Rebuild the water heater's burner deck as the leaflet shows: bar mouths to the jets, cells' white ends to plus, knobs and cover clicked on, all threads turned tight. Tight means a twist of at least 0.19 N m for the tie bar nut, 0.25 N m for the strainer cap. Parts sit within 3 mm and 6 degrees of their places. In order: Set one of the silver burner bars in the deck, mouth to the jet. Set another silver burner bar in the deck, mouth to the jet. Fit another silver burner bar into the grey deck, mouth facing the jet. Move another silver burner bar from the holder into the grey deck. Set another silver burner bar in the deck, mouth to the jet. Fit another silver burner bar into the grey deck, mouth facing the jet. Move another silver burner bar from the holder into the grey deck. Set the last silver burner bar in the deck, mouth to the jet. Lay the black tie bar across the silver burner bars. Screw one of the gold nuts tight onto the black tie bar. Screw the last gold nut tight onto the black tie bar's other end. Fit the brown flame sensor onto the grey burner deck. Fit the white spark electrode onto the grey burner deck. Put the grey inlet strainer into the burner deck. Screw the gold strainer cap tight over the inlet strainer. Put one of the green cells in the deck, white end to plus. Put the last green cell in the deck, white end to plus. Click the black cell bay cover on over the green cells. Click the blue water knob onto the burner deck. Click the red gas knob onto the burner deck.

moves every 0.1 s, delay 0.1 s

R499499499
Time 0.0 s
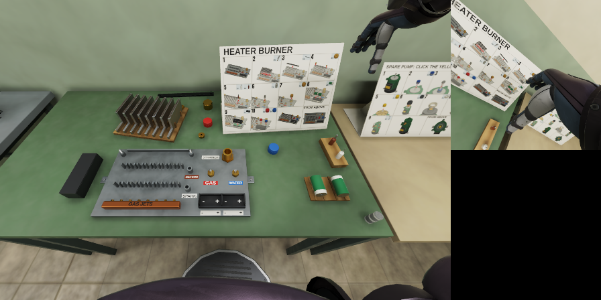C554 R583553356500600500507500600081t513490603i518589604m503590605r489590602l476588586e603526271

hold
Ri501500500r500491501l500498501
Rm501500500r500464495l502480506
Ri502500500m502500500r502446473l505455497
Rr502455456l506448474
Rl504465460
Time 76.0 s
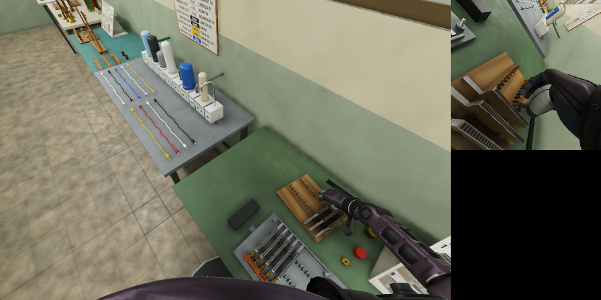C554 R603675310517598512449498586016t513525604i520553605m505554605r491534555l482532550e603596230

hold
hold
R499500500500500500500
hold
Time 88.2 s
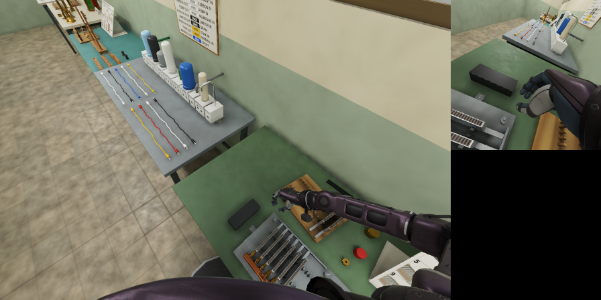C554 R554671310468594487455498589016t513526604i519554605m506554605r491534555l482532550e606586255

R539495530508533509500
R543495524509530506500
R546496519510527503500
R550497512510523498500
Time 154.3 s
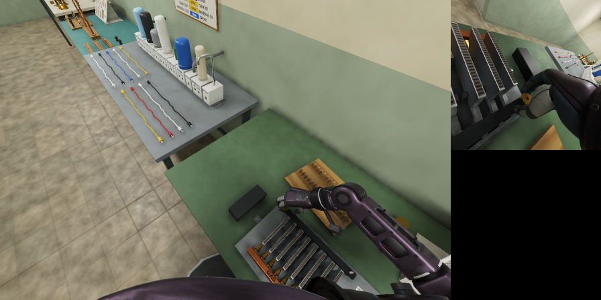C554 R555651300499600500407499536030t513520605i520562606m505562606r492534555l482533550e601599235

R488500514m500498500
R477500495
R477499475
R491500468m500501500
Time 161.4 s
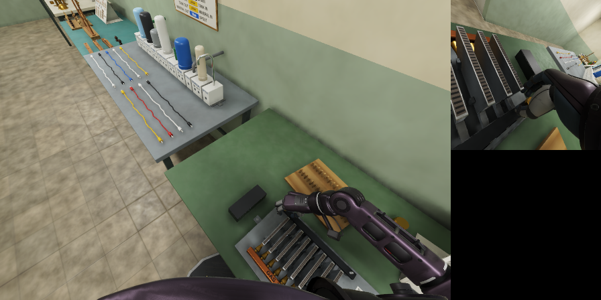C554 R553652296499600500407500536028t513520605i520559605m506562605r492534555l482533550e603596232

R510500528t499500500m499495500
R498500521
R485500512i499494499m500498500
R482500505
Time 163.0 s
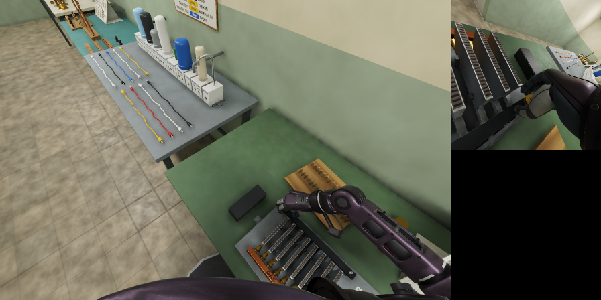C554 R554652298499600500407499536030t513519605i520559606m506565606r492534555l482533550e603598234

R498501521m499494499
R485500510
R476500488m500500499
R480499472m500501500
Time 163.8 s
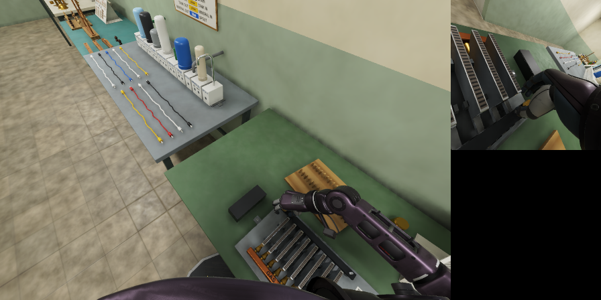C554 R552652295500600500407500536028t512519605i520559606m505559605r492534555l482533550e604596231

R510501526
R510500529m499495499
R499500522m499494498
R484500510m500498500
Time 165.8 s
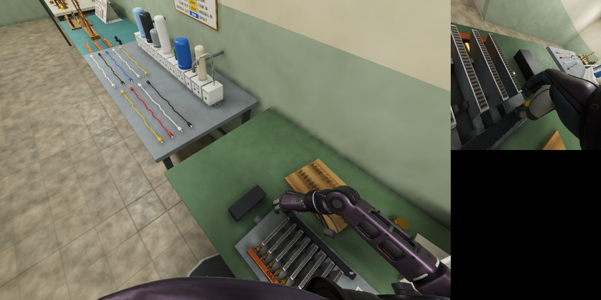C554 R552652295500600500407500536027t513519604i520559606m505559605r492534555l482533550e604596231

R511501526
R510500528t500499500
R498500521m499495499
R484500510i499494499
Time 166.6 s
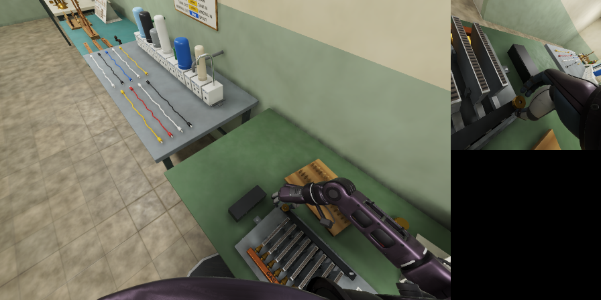C554 R549653298500600500407500536032t510514605i520558605m505559606r492534555l482533550e601599234

R511500507
Rt501502500
hold
R499500500t500499500
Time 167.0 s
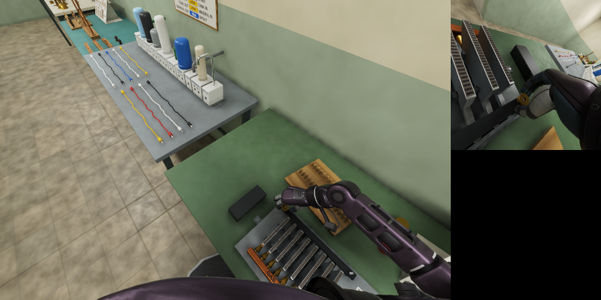C554 R552653299500600500407500536027t513520605i520559605m505559605r492534555l482533550e602598235

hold
R499499500t500505500i500495500m500495500
R499498501t500505500
Rt500505500i500495500
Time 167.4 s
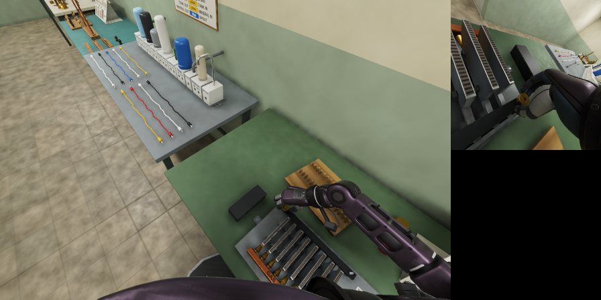C554 R552653300500600500407500536023t513521605i520557605m505557605r492534555l482533550e602598235

Rt499500500i500495500m500495500
Ri500495500m501500500
Rt500507498i499497499m500498499
R500499500500504500500t502520494i498493498m500493497r500501498l500500498
R500499500500511500500t503530488i498488495m499487494r500500497
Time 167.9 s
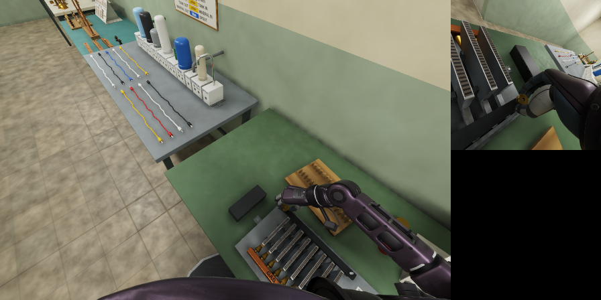C554 R552652300500600500407500537018t513524604i520553606m505555605r492534555l482533550e602598235

R499499500500518500500t503527489l501500498
R499499501500521499500i498486495m499486494r500500498l501501498
R499499501500521499500t503526489r500500498
R499499501500521500500t504527489r500500498l500500498
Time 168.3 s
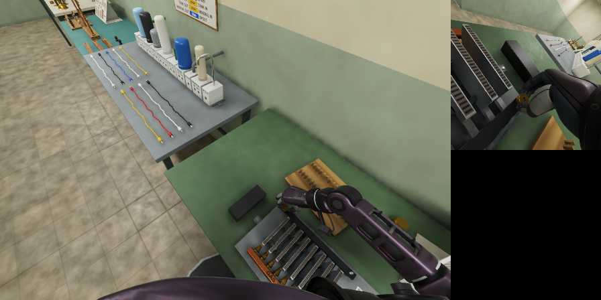C554 R552652300500600500419500559016t512525604i520553605m505555605r492534552l482534547e602598230

R499499501500522500500t504528487m500485493r500500498l500500498
R499500501500522500500t505530487i497486495m500484493r500500498
R499500501500521499500r500500498l500500498e483517482
R500499501500521499500r500501498
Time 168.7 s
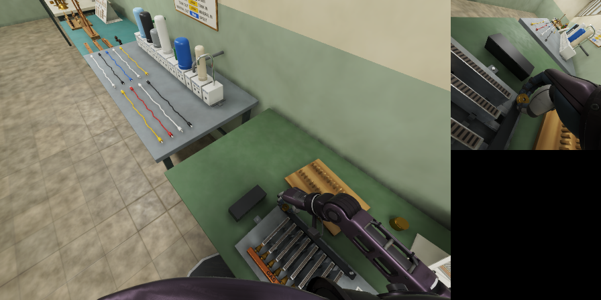C554 R552652300500600500439500579016t511525604i520552605m506555605r492534549l482534545e597603224

R500499501500521499500
R500500501500522500500
R500500501500519500500t508530486i498486494m498483492r500501499l500501499
R501500501500514499500
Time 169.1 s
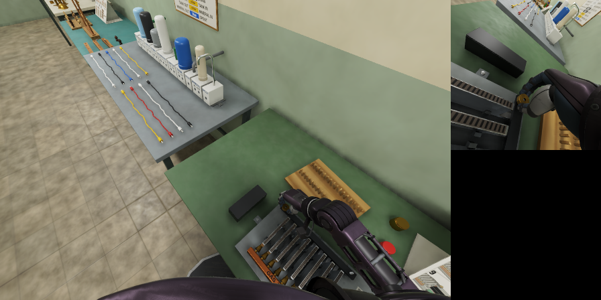C554 R552652300499600500462500593016t510525604i519552605m506555605r492535548l482534544e589609218

R501499501500509499500
R502499501500508499500
R501499501500507500500
R500499501500507500500t509529486r499501499
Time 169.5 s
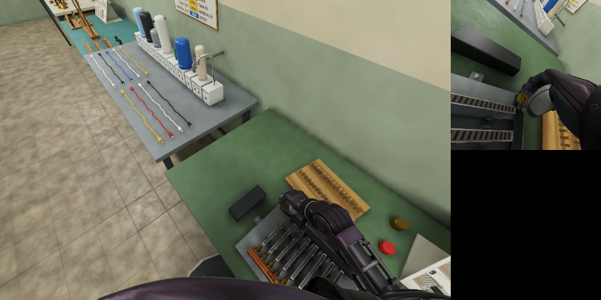C554 R552652299500600500473500596015t510526604i521553605m504554605r492535547l482535543e585612216

R500500501500507499500
R500499501500507499500
R500499502500507499500
R500499502500507500500t510529487i497485494
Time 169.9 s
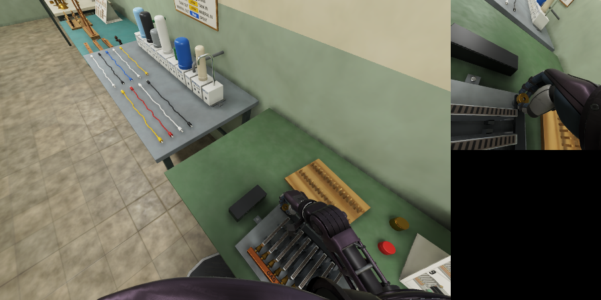C554 R552652300500600500482500598015t510526604i521553605m504554605r491536547l482535543e582614215

R500499501500508500500
R500500501500508500500
R500500501499507499500
R500499501499507499500t511529487i495485494
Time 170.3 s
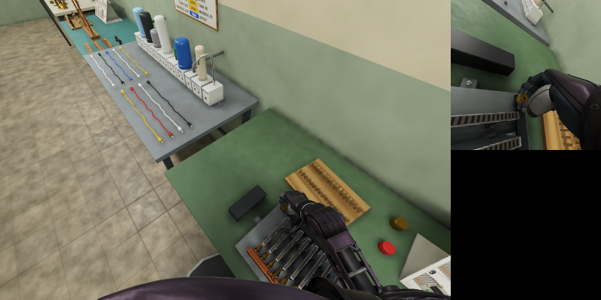C554 R552652300500600500491500600014t510527604i523552605m504554605r491536547l482535543e578617214

R500499502500507500500
R500500501500507500500
R500500501500507500500t512529486
R500500501500507499500
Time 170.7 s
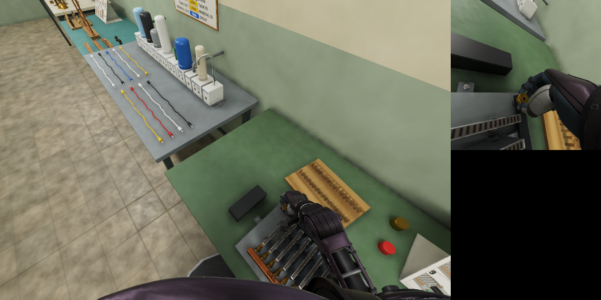C554 R552652300499600500500500600015t511526604i522552605m504554605r491536547l482535543e574618213

R500499501500507499500
R499500501500500500500
hold
hold
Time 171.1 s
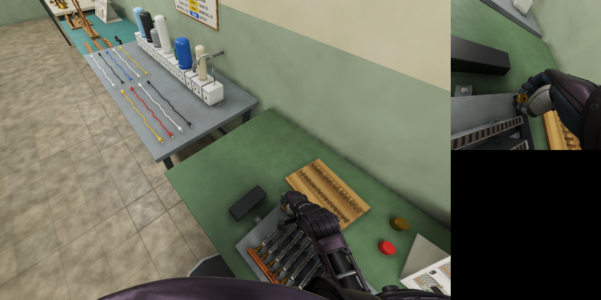C554 R552652300499600500503500600015t512526604i522552605m504554605r491536547l482535543e573619213

Rt511530486i495483493m500485493
hold
hold
hold
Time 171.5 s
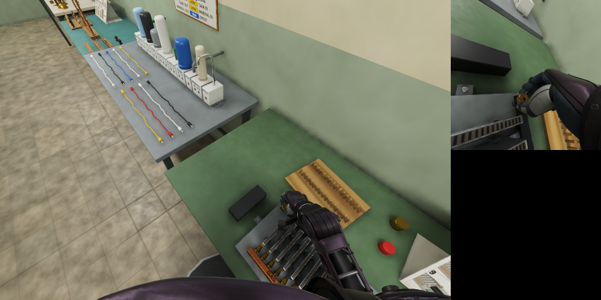C554 R552652300499600500502500600015t513525604i520553605m504554605r491536547l482535543e573619213

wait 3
Rt506518494i498491497m501491496
Rt501502500i500499500m500499500
Rt500498500i500502500m500502500
Rt500497500i500503500m499504500
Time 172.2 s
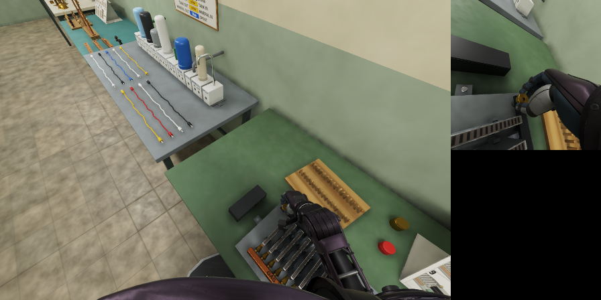C554 R552652300499600501502499600019t514523605i520555606m504554605r491536547l482535543e573619213

Rt500494499i500505499m500507500r500500501l500500501
Rt499494499i499506499m501505500r500499503
Rt499497500i500503500m501502500l501498504
Rm501500500r500498506l500499503
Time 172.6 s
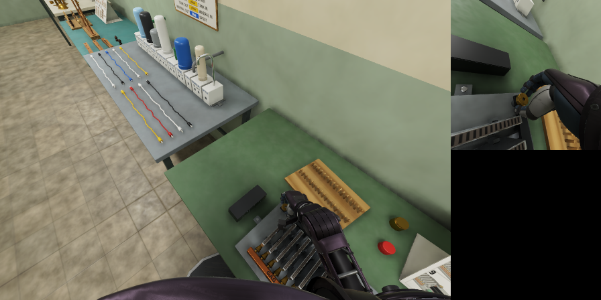C554 R552652300499600500503500600030t513518604i520561605m504560605r491535549l481534544e572619213

Rr500499503l501499505
Rt500501500i500499500
R499498500r500500502l501499502
R499494500l500500501
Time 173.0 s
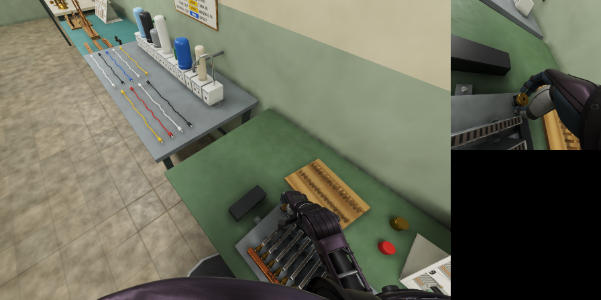C554 R552652300499600500502500600029t513518605i520560605m505560605r491534553l482533549e572619213

R499488500l500500501
R499480500r500500502
R499475500
R499475500e510497509
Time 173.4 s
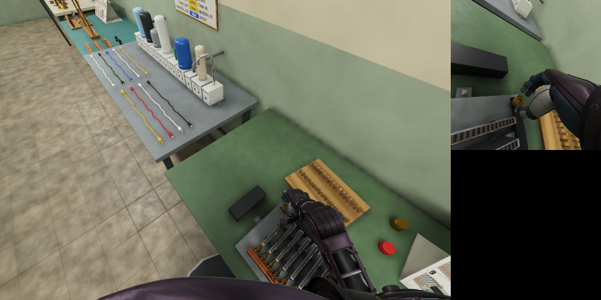C554 R552646299499600500502500600029t513519604i520560605m505560605r491534555l482533550e574619215

R499481500e514495510
R499487500e515494508
R499493501e512495506
R499497501
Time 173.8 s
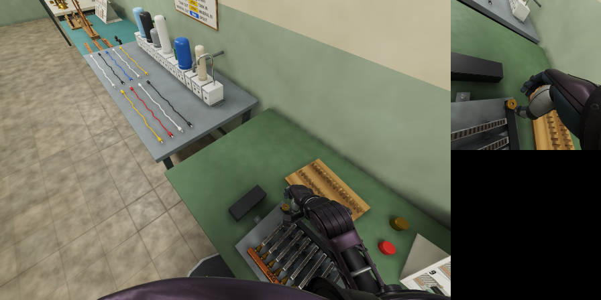C554 R552640299499600500503500600029t513519604i520560605m505560605r491534555l482533550e579617218

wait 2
Ri500501500
R499500500t500494501i499508502m500493496
Rt500484501i497518501m499482483
Rt500475500i496525499m500477467
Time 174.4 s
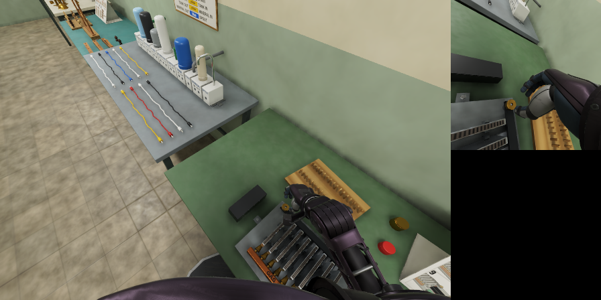C554 R552640299499600500502500600031t513516605i520564607m505556603r491534555l482533550e579617218

Rt500476498i495522497m501484466
Ri495513497m501495475
Rm500500488
Rm500500495
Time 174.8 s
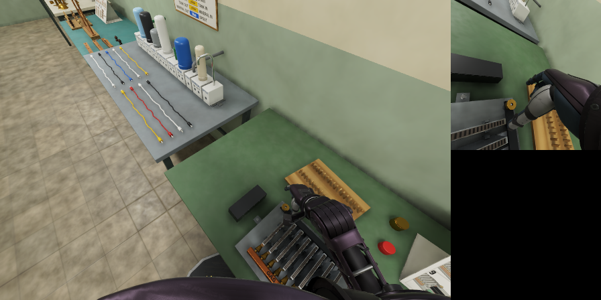C554 R552640299499600500502500600059t512491604i514588604m505537566r491534555l482533550e579617218

hold
R500497500t500510501i499485501m500500499e506497502
R501491500500498500500t500511501i500483501e518489506
R505484501500495500500t500515501i500485501e536477511
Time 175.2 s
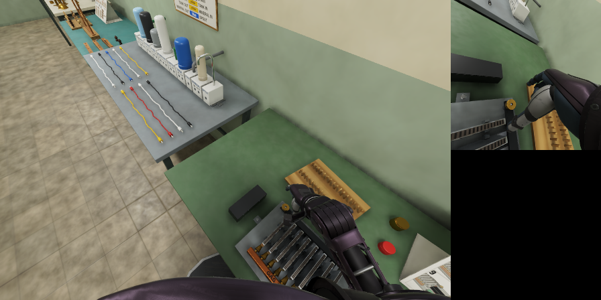C554 R552638299499600500502500600047t513497605i512577605m505537563r491534555l482533550e582615219

R513476501500490500500t500511500i500487500e553459513
R520469501500485500500t500512500i500494500e565438513
R525464500500481500500t500511500i500495500e568415511
R526461500500479500500t500504500i500496500e557408505
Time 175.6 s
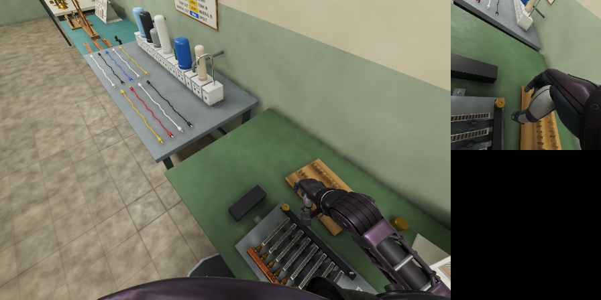C554 R559628299500600500484500599028t513511605i513567605m505537563r491534555l482533550e604594223

R526459500500478500500t500502500e536422498
R524460501500479500500t500502500e517451491
R522463501500481500500i500497500e505477490
R520467501500483500500i500499500
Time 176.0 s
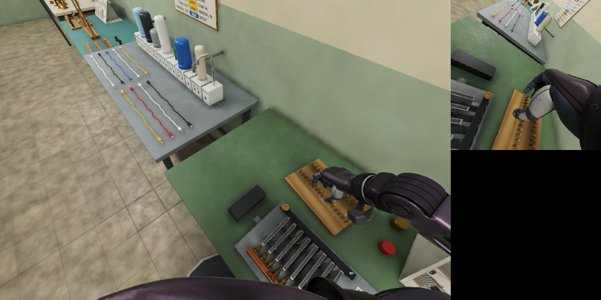C554 R569613299500600500458500591024t513514605i513563605m505537563r491534555l482533550e613572221

R517473501500486500500t500505499i500495499m500500499
R512481500500489500500t500501500i500501500m501500500
R508487500500493500500m501500500
R504492500499496500500m500500501
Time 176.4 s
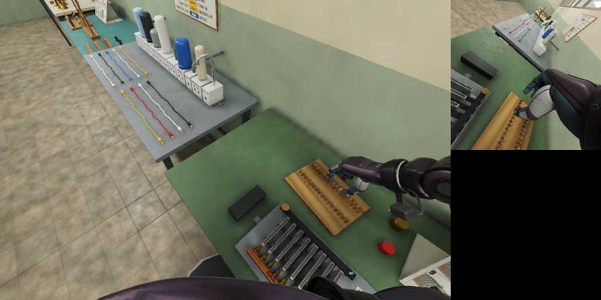C554 R574605299500600501444499583021t513516604i513562605m506537562r491534555l482533550e613572220

hold
Rm499500500
hold
hold
B499498497
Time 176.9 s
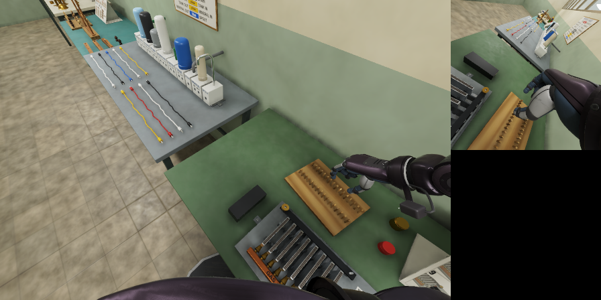C554 R575604299499600500444500583022t512515605i513563605m505537563r491534555l482533550e613571221

B495490486
B490479470
B484468454
B478459441
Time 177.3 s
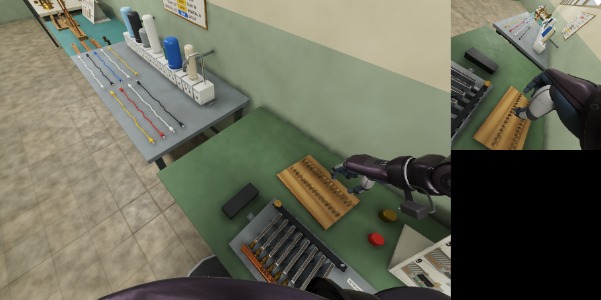C554 R576604299500600499444500583022t512515605i513563605m505537563r491534555l482533550e615571219

B475453433
B473450428
B473451428
B475455433
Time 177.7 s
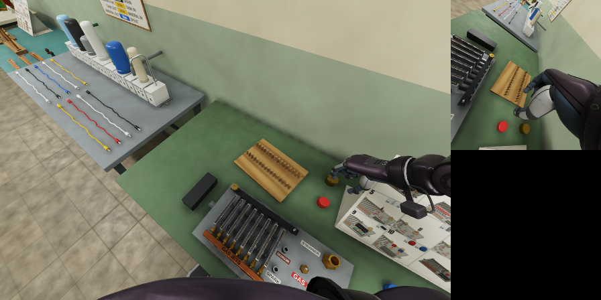C554 R575604299499600500444500583022t512515605i513563605m505537563r491534555l482533550e613571220

B479462443
B484470456
B490480472
R497500503 B496491487
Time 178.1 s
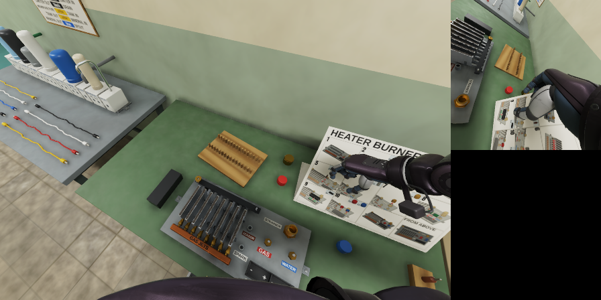C554 R574604299499600500444499583022t512515605i513563605m505537563r491534555l482533550e612571222

B500492490
B501484480
B500471465
B499461452
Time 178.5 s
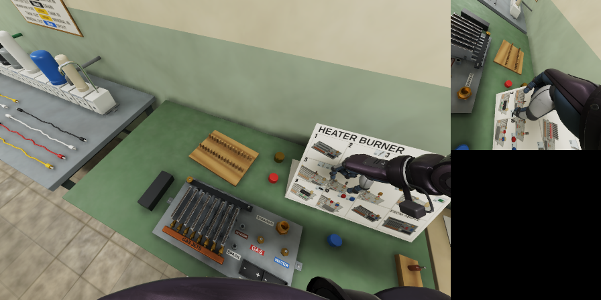C554 R576604299500600499444501583022t512515605i513563605m505537563r491534555l482533550e616571219

B499454443
B498449436
B498447434
B498448435
